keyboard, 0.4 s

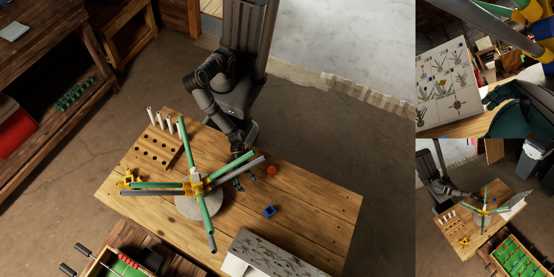R 141 1092 401, 62 35 -70, -74 -3 -67, 60, tips 12 3 104, 18 75 105, 3 75 105. Base. Camera 1918, -3 87 50, 100 3 0

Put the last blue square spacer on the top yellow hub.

> d50 f30 s40 i9 e5 j6
